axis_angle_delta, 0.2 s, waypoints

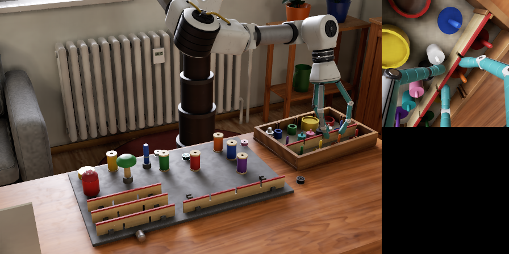R 547 118 879, 32 -3 -95, 95 -2 32, 32, tips 0 -7 200, 26 16 200, -26 16 200. Base. Camera 1405 -830 1534, -77 44 -46, 50 87 -1

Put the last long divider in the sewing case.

position: 0.0 0.0 0.1; gripper: 3.2; thumb: 0.0 0.1 -0.1; index: 0.1 0.0 0.0; middle: -0.1 0.0 -0.1
base: 0.0 0.0 0.0
